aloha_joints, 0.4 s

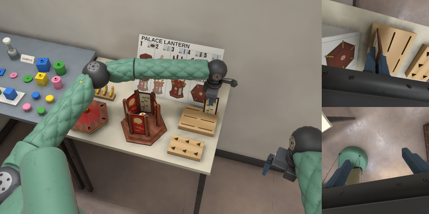R joints 15 113 6 118 120 -97 29, 510 -537 340, 0 0 -100, 0 -100 0, 110. L joints 96 8 -91 71 95 -91 -14, 875 -156 111, 0 0 -100, -98 -22 0, 3. Torso joints 467. Base. Camera -48 -439 1236, 54 33 -78, 50 -87 -2
[1.676, 0.135, -1.596, 1.240, 1.666, -1.583, -0.248, 0.03, 0.256, 1.969, 0.108, 2.066, 2.089, -1.695, 0.499, 1.00, 0.467, 0.000, 0.000, 0.000]

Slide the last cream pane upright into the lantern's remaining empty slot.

[1.684, 0.134, -1.588, 1.236, 1.671, -1.595, -0.250, 0.00, 0.257, 1.969, 0.108, 2.067, 2.088, -1.695, 0.500, 1.00, 0.467, 0.000, 0.000, 0.000]
